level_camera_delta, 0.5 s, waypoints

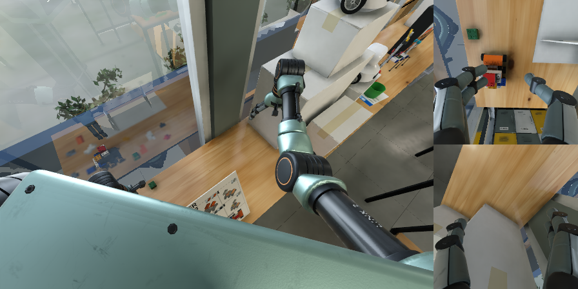R 223 593 458, 0 100 0, -97 0 24, 126, tips 0 -75 146, 12 74 147, -12 74 147. L -323 734 138, 0 100 0, 58 0 -81, 60, tips 0 40 145, 12 -38 147, -12 -38 147. Base. Camera 928, 0 87 49, 100 0 0

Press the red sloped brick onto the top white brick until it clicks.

R500500500500500500500 L516496494500500500510t500505500i500494500m500495500 B499500500
